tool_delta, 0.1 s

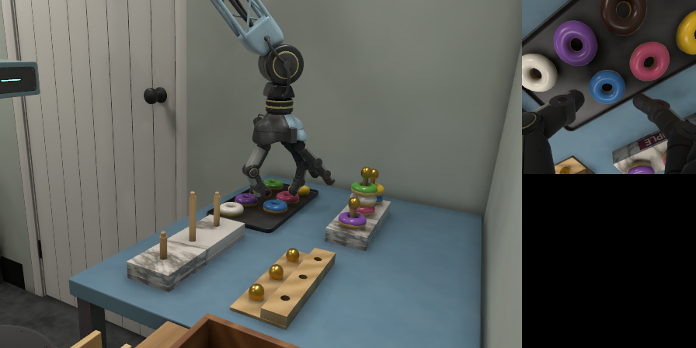R 53 305 923, 4 100 1, 89 -4 46, 64, tips 0 -45 176, 30 124 157, 0 42 179, -30 124 157. Camera 367, 1 28 96, 100 -5 0

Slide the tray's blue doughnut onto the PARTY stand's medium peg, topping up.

R501499506500500500501t500500500i500500500m500500500r500500500
